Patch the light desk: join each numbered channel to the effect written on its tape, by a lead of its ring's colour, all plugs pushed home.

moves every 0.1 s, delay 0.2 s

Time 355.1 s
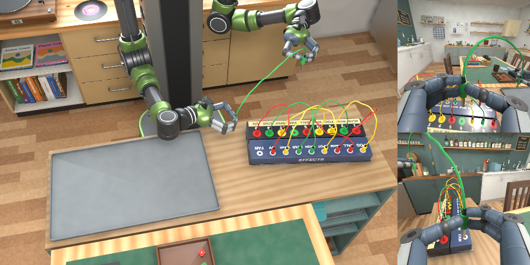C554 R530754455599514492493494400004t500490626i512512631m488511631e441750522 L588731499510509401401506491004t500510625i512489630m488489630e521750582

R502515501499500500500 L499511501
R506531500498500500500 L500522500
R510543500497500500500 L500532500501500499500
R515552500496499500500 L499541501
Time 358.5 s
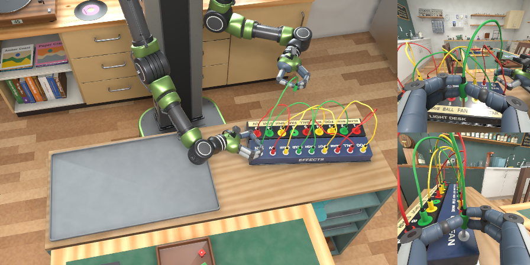C554 R556792453599515492494488401004t500490626i512512631m488511631e457742504 L588766500510513401401509491004t500510625i512489630m488489630e518749583

R499512501
R499514501
R499515502t500513492i500487492m500487492
R499514502t500515490i500485491m500485490
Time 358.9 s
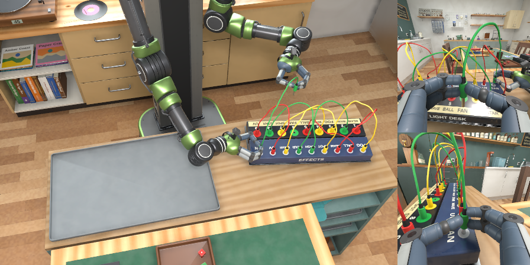C554 R556795453599515492494488401004t500490626i512512631m488511631e458741502 L588766500510513401401509491004t500510625i512489630m488489630e518749583

R498514503t500516488i500483489m500483489
R498513502t500517487
hold
Rt500517488
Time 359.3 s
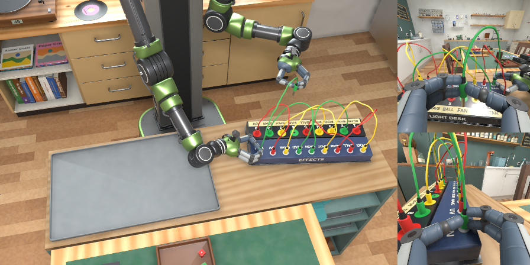C554 R556799453599514492494488401004t500491626i512512631m488511631e461739499 L587766500510513401401509491004t500510625i512489630m488489630e518749583

hold
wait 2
R498503502t500509494i500490495m500491495
R498500502t500501500i500499500m500499500
R498498502t500498500i500501500m500501500
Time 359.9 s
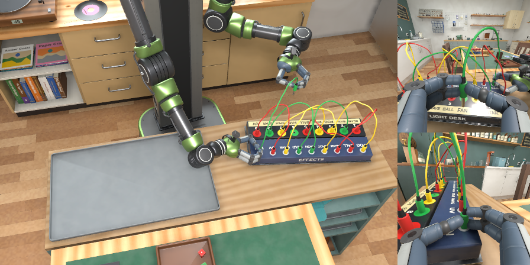C554 R556799453599514492494488401004t500491626i512512631m488511631e462737497 L587766500510513401401509491004t500510625i512489630m488489630e518749583

R499497502t500497500i500502500m500503500
R499496502t500496499i500503499m500503499
Rt500493501i500506499m500507499
R496497502t500493502i500506499m500505499
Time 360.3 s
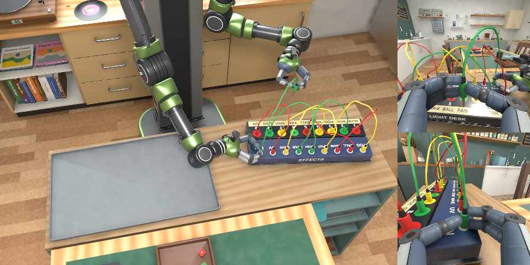C554 R556799453599515492494488401008t500488626i512514631m488513632e460739499 L588766499510513401401509491004t500510625i512489630m488489630e518749583

R492497501t500495503i500504500
R483497502i500501500m500501500
R475496502
R465493503t500499501
